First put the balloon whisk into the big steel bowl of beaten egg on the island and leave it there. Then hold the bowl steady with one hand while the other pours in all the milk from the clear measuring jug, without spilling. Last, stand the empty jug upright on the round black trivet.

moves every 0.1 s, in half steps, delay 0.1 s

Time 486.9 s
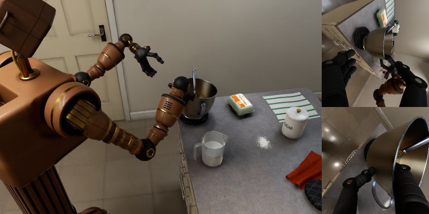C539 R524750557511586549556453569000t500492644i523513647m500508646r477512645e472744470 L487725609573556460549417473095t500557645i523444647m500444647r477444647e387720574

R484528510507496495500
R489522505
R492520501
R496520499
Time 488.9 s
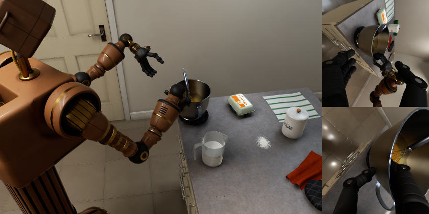C539 R522761559512586550552451570000t500493644i523512646m500509646r477513646e467748469 L487725609573556460549417473095t500557645i523444647m500444647r477444647e388720574

Rt500498500i500502500m500502500r500502500
Rt500497499i500503499m500503499r500503499
R498500500t500491500i500507500m500507500r500507500
Rt500482500i500513500m500513500r500514500
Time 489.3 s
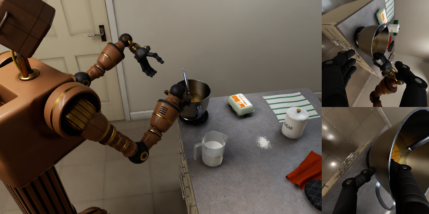C539 R522761559512585551552451570004t500490644i523514646m500511646r477515646e467748469 L487725609573556460549417473095t500557645i523444647m500444647r477444647e388720575

Rt500483501i500509501r500510501
Rt500489501r500504501
L498498498
R500498502t500499500m500502500
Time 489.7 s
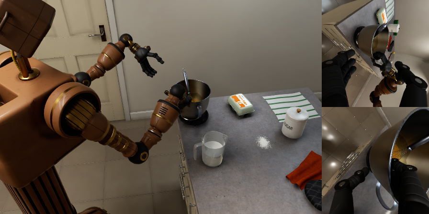C539 R522761559512585551552451570031t500474645i523524647m500523646r477525647e467748468 L487725608572556460549417473095t500557645i523444647m500444647r477444647e388720574

R500494502502500500500 L500500502
R500484500
R498470498
R497454495
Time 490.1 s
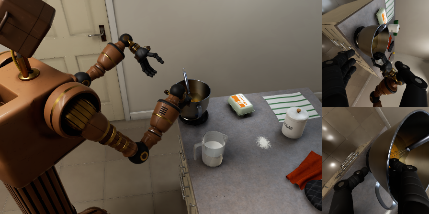C539 R521759559512585552552450569033t500474645i523524647m500524646r477524647e468748469 L487726609573556460549417473095t500557645i523444647m500444647r477444647e388720574

R495440491
R494432489
R494430489
R493434491
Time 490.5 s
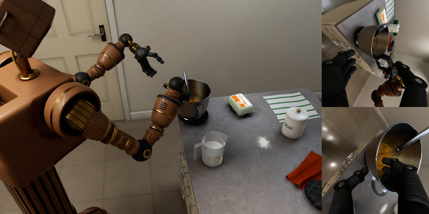C539 R520745558512585552552450569033t500474645i523524647m500525646r477524647e473744470 L487725608573556460549417473095t500557645i523444647m500444647r477444647e388720574

R495444493
R497458495
R498472498
R498484500
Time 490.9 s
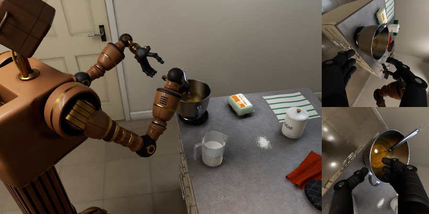C539 R519734556512585552552450569033t500474645i523524647m500525646r477524647e476741472 L487725608573556460549417473095t500557645i523444647m500444647r477444647e388720574

hold
hold
hold
R503500492502500502500t500493500i500507500m500507500r500507500 L505502497
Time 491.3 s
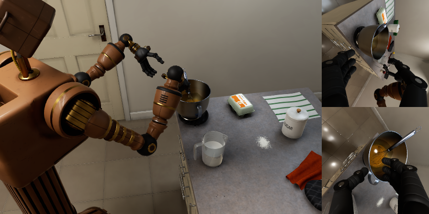C539 R519733556512585552552450569033t500474645i523524647m500525646r477524647e477740473 L488725608573556460549417473095t500557645i523444647m500444647r477444647e388720574

R506502485503502505500t500484500i500516500m500515500r500516500 L511508494
R514506472505504509500t500477500i500523500m500523500r500523500 L520516485
R522510459505504511500t500473500i500527500m500527500r500527500 L529522478
R530514446508506515500t500472500i500524500m500527500r500528500 L534526475
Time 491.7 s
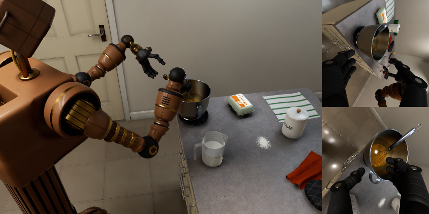C539 R522734552509584554556451567065t500459645i523541647m500541647r477541647e481738462 L491728607573556460549417473095t500557645i523444647m500444647r477444647e390720572

R534514434509508520500t500469499i500528499m500528499r500528499 L534526473
R538516423511510524500t500480500m500519499 L534524473
R542520419512510526500t500488500i500512499m500511500r500510499 L532524476
R547522416512510526500i500504500m500504500r500503500 L524518485
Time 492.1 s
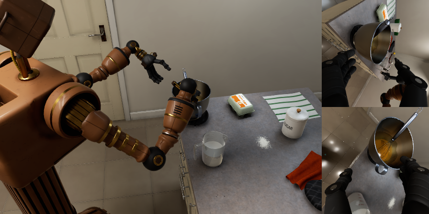C539 R529738537500581559567457560125t500429645i523571647m500572646r477572647e489728435 L498734601572556460549417473095t500557645i523444647m500444647r477444647e393718569

R547522414512510526500t500497499r500501500 L516510490
R543520415512510526500i500501500
R543520415513510524500 L500500500
R542520417513510524500t500498500 L498500502
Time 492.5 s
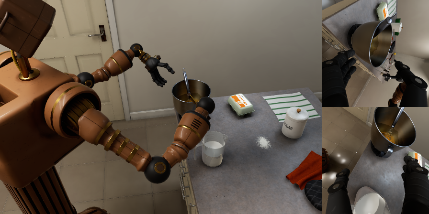C539 R539743518489574567580466550126t500426645i523574647m500574647r477574647e491710412 L502737599572556460549417473095t500557645i523444647m500444647r477444647e394717569

R542520417512512526500
R544520418512512526500
R544520418512510526500
R542522417512510526500
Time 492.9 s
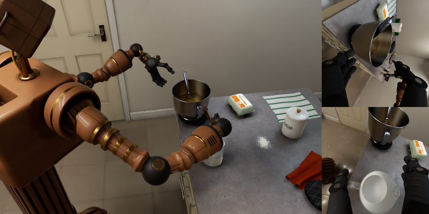C539 R550747500482564575589478540126t500424645i523574647m500574647r477574647e491701406 L502737599572556460549417473095t500557645i523444647m500444647r477444647e394717569

R542522417512510526500
R539520423511510524500
R534518434509508520500
R526514447508506515500
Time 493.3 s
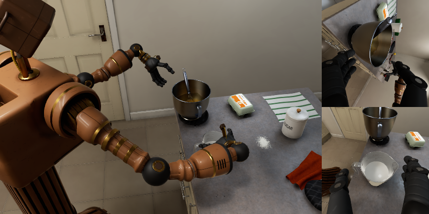C539 R559751482478553582595492531126t500424645i523574647m500574647r477574647e491707411 L502737599573556460549417473095t500557645i523444647m500444647r477444647e394717569

R520512458506504513500
R514508474503504510500
R506504485501502506500
R501502492
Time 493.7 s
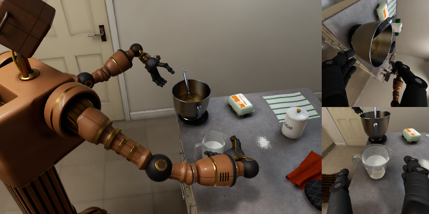C539 R563754474476547585596500527126t500424645i523574647m500574647r477574647e493710417 L502737599573556460549417473095t500557645i523444647m500444647r477444647e394717569

R500500498
hold
hold
R500504502 L502502498t500494500i500504500m500504500r500504500
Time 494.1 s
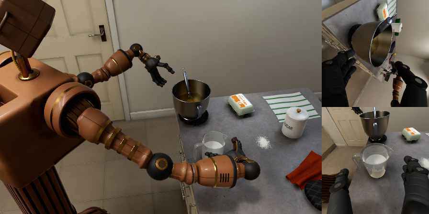C539 R563754473476547585596500528126t500424645i523574647m500574647r477574647e494710418 L502737599573556460549417473095t500557645i523444647m500444647r477444647e394717569

R497512506 L505506497
R497524510 L509514493i500504500m500504500r500504500
R496534514 L513522492i500504500m500504500r500504500
R493544519 L518528490i500504500m500504500r500504500
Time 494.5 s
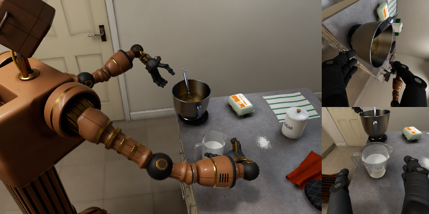C539 R563758475476547585596500528126t500424645i523574647m500574647r477574647e494713421 L503739598572556460549417473087t500552645i523448647m500448647r477448647e394717568

R493552523 L520530489t500499500i500504500m500504500r500504500
R492554527 L520530489t500497500i500505500m500505500r500505500
R489550533 L518530490i500505500m500505500r500505500
R489544535 L513528492t500496500i500505500m500505500r500505500
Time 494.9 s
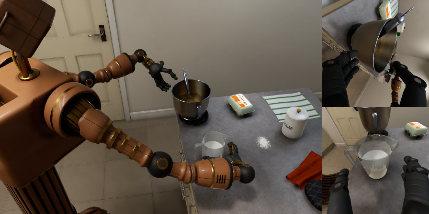C539 R561769480475547585596500528126t500424645i523574647m500574647r477574647e493718428 L508746596572556460549417473080t500551645i523453647m500453647r477453647e396713568

R489536537 L509526493t500496500i500505500m500505500r500505500
R488530539 L509522495t500496500i500505500m500505500r500505500
R489526537 L507520495t500496500i500505500m500505500r500505500
R489520533 L503512496t500496500i500505500m500505500r500505500
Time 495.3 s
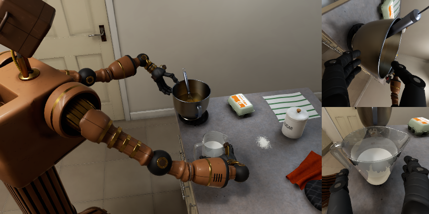C539 R559778489475547585596500528126t500424645i523574647m500574647r477574647e492723432 L510752594572556460549417473071t500547645i523459647m500459647r477459647e398710569

R490514529 L500506498t500496500i500505500m500505500r500505500
R492512525 Lt500495500i500505500m500505500r500505500
R495510520 Lt500495500i500505500m500505500r500505500
R498504514 Lt500495500i500505500m500505500r500505500
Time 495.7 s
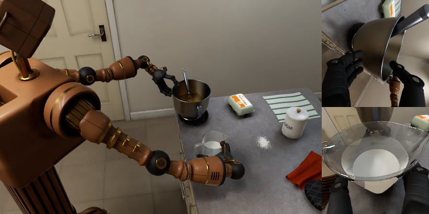C539 R557781494476547585596500528126t500424645i523575646m500574647r477574647e491725435 L511753594573556460549417473061t500543645i523464647m500464647r477464647e398710569

R497502508 Lt500495500i500505500m500505500r500505500
Ri500498501 Lt500495500i500505500m500505500r500505500
Lt500495500i500505500m500505500r500505500
Lt500495500i500505500m500505500r500505500
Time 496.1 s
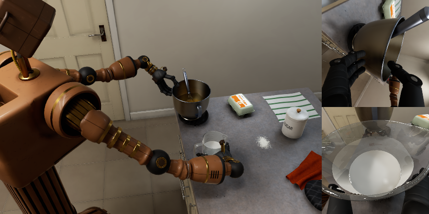C539 R557782496476547585596500528126t500424645i523576646m500574647r477574647e491725435 L511754594573556460549417473050t500538645i523470647m500470647r477470647e398710570

R498500498i500497501 Lt500495500i500506500m500506500r500506500
Ri500496502 Lt500495500i500506500m500506500r500506500
L500498500t500495500i500506500m500506500r500506500
Rt500505500i500498501m500495500r500495500 Lt500495500i500506500m500506500r500506500
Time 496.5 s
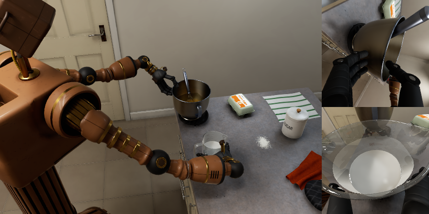C539 R557782496476547585596500528126t500424645i523576646m500574647r477574647e491725435 L511754594572556460549417473039t500533645i523476647m500476647r477476647e398709570

Lt500495500i500506500m500506500r500506500
Rm500495500r500495500 Lt500495500i500506500m500500499r500506500
Rt500503500i500498501m500496500r500496500 Lt500495500i500506500m500500499r500506500
Rt500503500m500495500r500495500 Lt500495500i500501500r500506500
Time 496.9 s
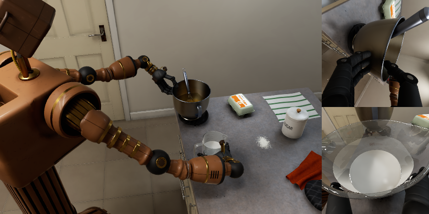C539 R557782496476547585596500528121t500429645i523576646m500568647r477568647e491725435 L511754594572556460549417473031t500527645i523481647m500479647r477483647e398709570

Rt500503500 Lt500495500r500506500
Rt500503500m500501500r500496500 Lt500495500r500501499
Rr500496500 Lt500495500i500500499r500501499
Rt500502500r500496500 Lt500495500
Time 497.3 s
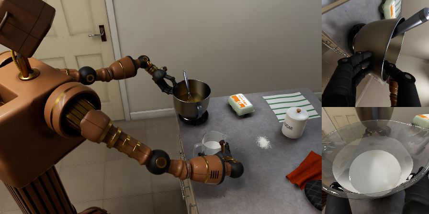C539 R557782496475547585596500528115t500433646i523576646m500566647r477563647e491725435 L511754594572556460549417473026t500522645i523482647m500478646r477486647e398709570

Rt500502500r500496500 Lt500499500i500501500
R498498500r500501500 L498500500t500497498i500503499m500502499r500503499
R500498500t500502500r500501500 L500500500t500493497i500505499m500504499r500504499
Rt500502499 Lt500491497i500506499m500505499r500505499
